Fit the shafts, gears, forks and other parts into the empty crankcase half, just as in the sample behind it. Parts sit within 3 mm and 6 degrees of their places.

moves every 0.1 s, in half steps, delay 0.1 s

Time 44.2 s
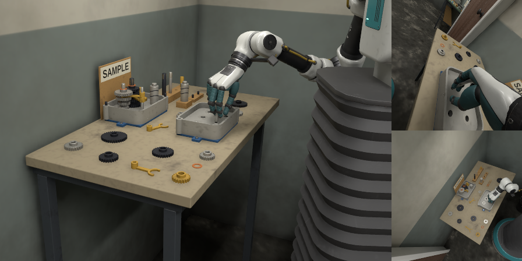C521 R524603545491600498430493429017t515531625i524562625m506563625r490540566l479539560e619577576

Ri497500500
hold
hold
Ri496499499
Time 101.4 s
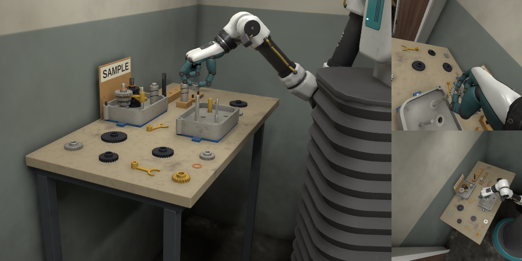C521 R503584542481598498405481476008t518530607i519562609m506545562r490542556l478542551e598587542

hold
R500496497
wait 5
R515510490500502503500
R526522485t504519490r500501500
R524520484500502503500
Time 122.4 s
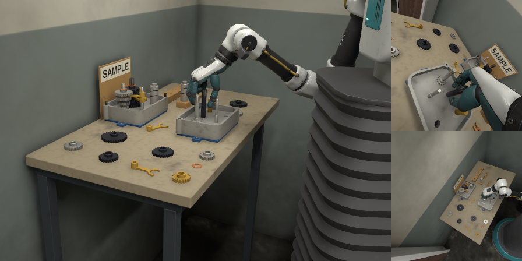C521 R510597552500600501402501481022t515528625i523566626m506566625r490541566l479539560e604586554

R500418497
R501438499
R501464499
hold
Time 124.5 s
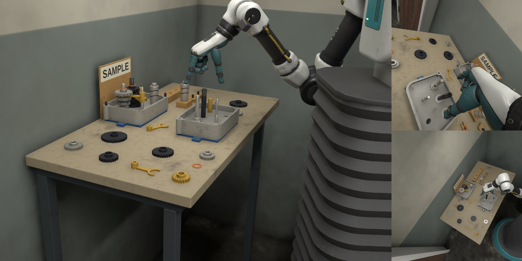C521 R510580552501600501402501481068t515491624i516604624m506543580r490541566l479539560e594583557

Rt500497499m501500495
hold
R491496492499502501500t500511501i500489502
R468496482496504501500t500516500m500500499
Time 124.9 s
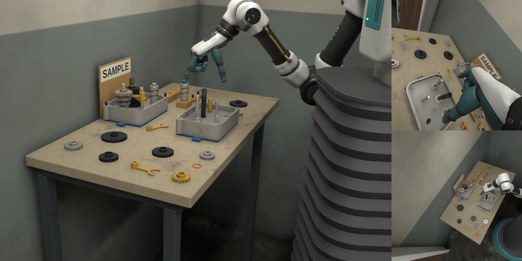C521 R509580552500600501402501481068t515490624i516603624m507543575r490541566l479539560e593583556

R446500473494506500500t500515498i500485499
R437510468493506498500t500511493i500488492
R433518466492506499500t500512486i499488487
R434522468493508501500t500510485i500489484
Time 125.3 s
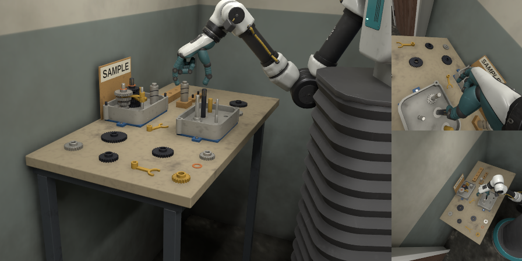C521 R497583546501600495401501485039t516510617i515584618m507543574r490541566l479539560e582582544

R435522469493508501500t501511489i501490489
R435522469493508501500t501510495i502490495
R435522469493508501500t500501499i500501501
R434522468493506501500t500503499i500496500
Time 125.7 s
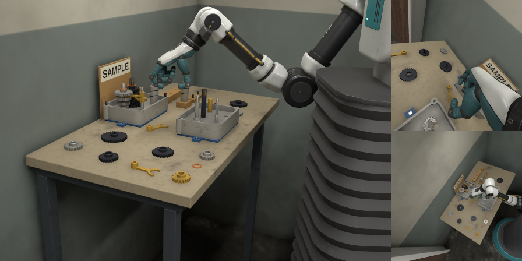C521 R483588539501599490400500491022t517521607i517573608m507543574r490541566l479539560e574578535

R434522468493506501500
R435522469493508501500
R437524468493508501500t500502500
R437524468491508502500t500499500i500498499
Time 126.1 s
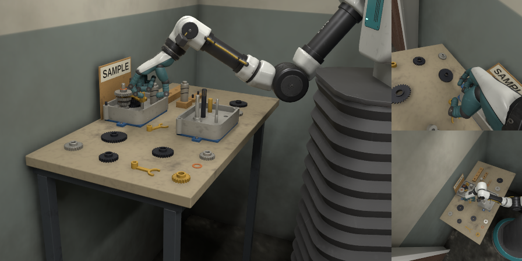C521 R469594533501599484400500496019t516523606i517570608m507543574r490541566l479539560e566573530

R438526469491508502500t501502499i501496498m500500497r500500498l500500498
R439528471493508501500t501500500i500499500m499500500r500499500l501500500
R441534472493508501500t500503500i500498500m500500499r500500499l500500499
R445542474493506501500t500500501i500503501m500500502r500500501l500500501
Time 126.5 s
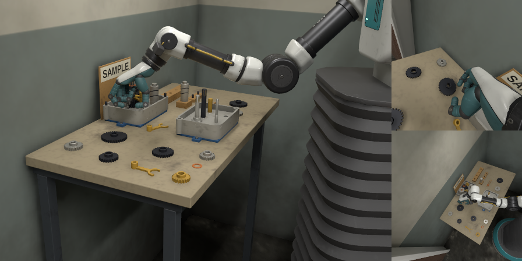C521 R455601526500598478400500501017t517524606i517568607m506543573r490540565l479539559e558566528

R457550479496506501500
R471552485
R485540492499502501500
R497518497
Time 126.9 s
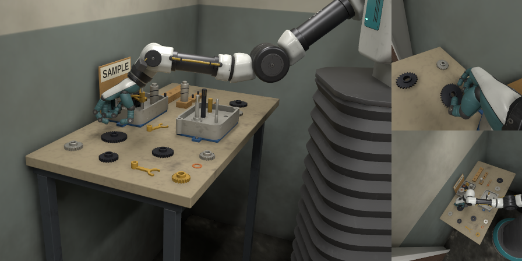C521 R448611523500597476400501503018t517524607i517570607m506543574r490540566l478539560e552559527

hold
hold
hold
hold
R501496499
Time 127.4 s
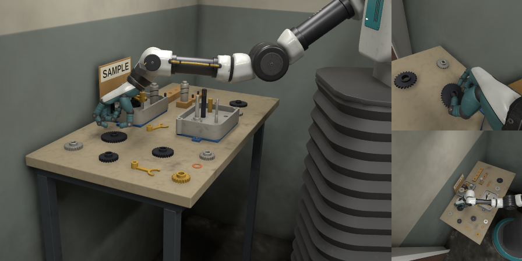C521 R448612523499597475400500503018t517524607i517570607m506543574r490540566l478539560e552560527

hold
hold
R501496499
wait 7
R504496499
hold
hold
R501496499
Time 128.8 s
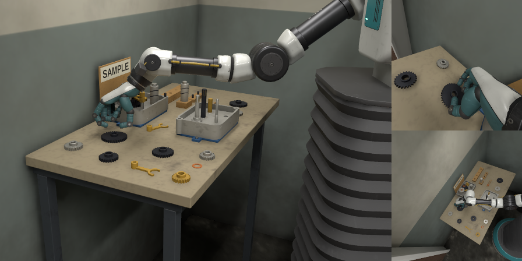C521 R448612523499597475400500504018t517524607i517570607m506543574r490540566l478539560e552560527

hold
R501504499
R503518500
R506526500
R504522499
R503512497
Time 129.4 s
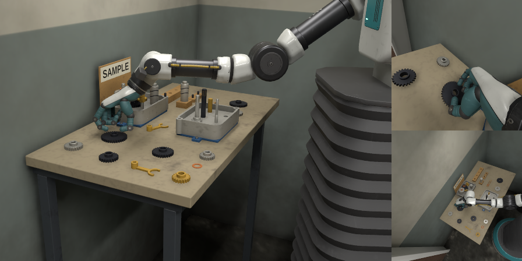C521 R448616523500597475400500503018t517524607i517570607m506543574r490540566l478539560e552560527

hold
hold
hold
R501498499t500505500i500495500
hold
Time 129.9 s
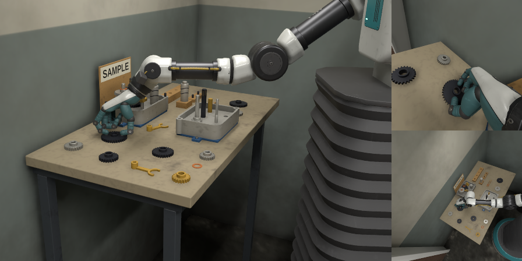C521 R448617523499597475400500503017t517524607i517569607m506543574r490540566l478539560e552559527

Ri500495500
Ri500495500
Ri500495500
Rt500497500i501495500
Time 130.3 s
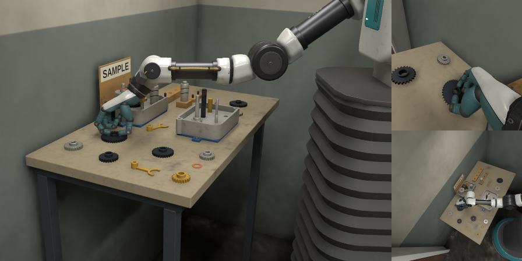C521 R448617523499597475400500504010t517529607i518564608m506543574r490540566l478539560e552559527

Rt500504498i501494497m500500499r500500499l501500499
Rt501512494i502489493m500500497r500500497l501500497
Rt502516493i503488492
Rt501510496i501492496m500500497r500500497
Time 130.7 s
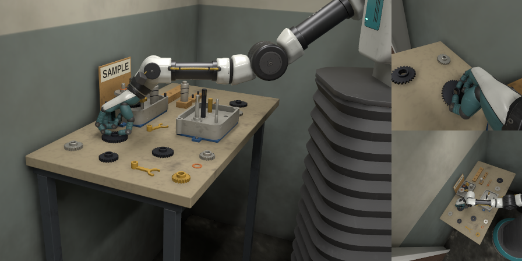C521 R448618523499597475400500504008t517530606i518562607m506543572r490540563l479539557e552559527

Rt501506497i501494497m500500497r500500497l501501498
Rm500500497l501501498
R503492497t501505497m500500497r500500497l500500498
R503486497m500500497l500500498
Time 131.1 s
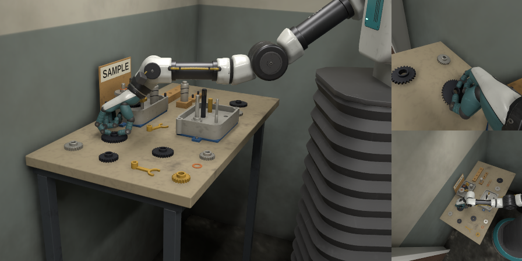C521 R448617523499597475400500503007t518531606i518563608m506543568r490540560l479540555e552559527

R501468499m500500497r500501497l500500498
R501454499t500506496i501491495m500500497l500501498
R501462499t500508495i502489494m500500497r500501498l500501498
Rt500510494i502488493m500501498r500501498
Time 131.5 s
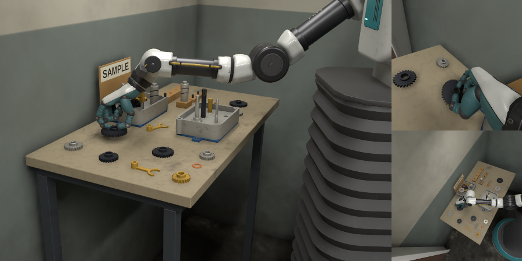C521 R449611523499597475400500504007t518531606i518563608m506543565r490541558l478541552e553560527

Rt501512494i503486492m500501498l500501499
Rt501514493i503484491m500501499r500501499l500501499
Rt501515492i503484490m500501499r499501499
R508480503t502518490i504480489
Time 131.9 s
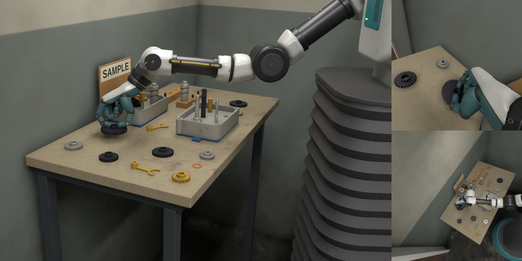C521 R448611523499597475400500504008t517531606i520562608m506545563r490542556l478542551e553560527

R519454507500498503500
R538440519504496504500
R563440535507494507500
R582448545507492507500
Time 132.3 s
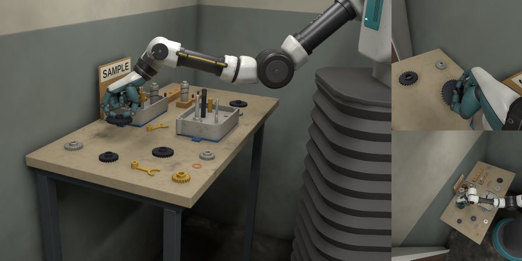C521 R453603526497597477400498502008t517531607i518562609m506545563r490542556l478542551e556564528

R592452550508490509500
R593452551508490509500
R593454554509490508500
R594454555509490508500
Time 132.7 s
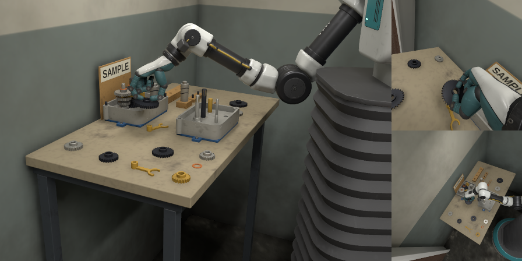C521 R474592539491598483401490494008t517531607i518562609m506545563r490542556l478542551e575578537

R596452554509490508500
R595452553508490509500
R593452554508490509500
R588460551507490507500
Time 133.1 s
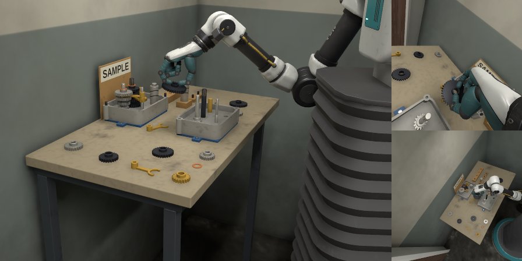C521 R491584549486598488402484488008t517531607i518562609m506545563r490542556l478542551e586582550

R573478540507492505500
R551494524505494503500
R526498509501496501500
hold
